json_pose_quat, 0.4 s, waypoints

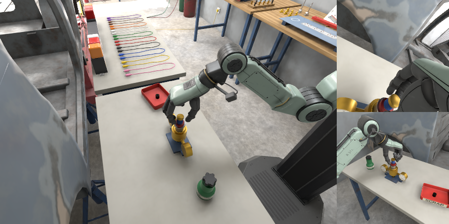R 659 -263 147, 4 -2 -100, 93 -37 4, 33, tips 19 30 149, 31 82 150, 8 83 150, -13 49 78. Camera 879 115 642, -28 -63 -73, -91 41 0
{"arm": {"position": [0.659, -0.263, 0.147], "rotation": [0.018, 0.827, 0.561, 0.013], "gripper": 0.033, "thumb": [0.019, 0.030, 0.149], "index": [0.031, 0.082, 0.150], "middle": [0.008, 0.083, 0.150], "ring": [-0.013, 0.049, 0.078]}}

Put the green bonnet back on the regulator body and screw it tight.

{"arm": {"position": [0.659, -0.259, 0.185], "rotation": [0.018, 0.828, 0.561, 0.013], "gripper": 0.046, "thumb": [0.019, 0.022, 0.149], "index": [0.031, 0.090, 0.150], "middle": [0.008, 0.090, 0.150], "ring": [-0.013, 0.048, 0.079]}}
